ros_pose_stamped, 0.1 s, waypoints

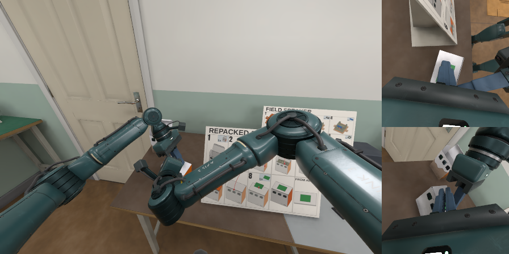R 450 116 161, 89 25 -37, 45 -42 79, 4. L 478 69 137, -17 -48 -86, -94 33 0, 0. Base. Camera 119 6 515, 86 5 -51, 6 -100 0
right_pose: {position: {x: 0.4498, y: 0.1165, z: 0.1613}, orientation: {x: 0.662, y: 0.499, z: 0.520, w: 0.206}}
right_gripper: {position: 0.0040}
left_pose: {position: {x: 0.4781, y: 0.0691, z: 0.1370}, orientation: {x: 0.557, y: -0.787, z: 0.154, w: 0.214}}
left_gripper: {position: 0.0000}
base: {forward: 0.0000, left: 0.0000, turn_left: 0.000}

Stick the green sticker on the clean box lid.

right_pose: {position: {x: 0.4404, y: 0.1034, z: 0.1653}, orientation: {x: 0.661, y: 0.500, z: 0.520, w: 0.203}}
right_gripper: {position: 0.0070}
left_pose: {position: {x: 0.4780, y: 0.0691, z: 0.1340}, orientation: {x: 0.558, y: -0.787, z: 0.152, w: 0.216}}
base: {forward: 0.0000, left: 0.0004, turn_left: 0.000}
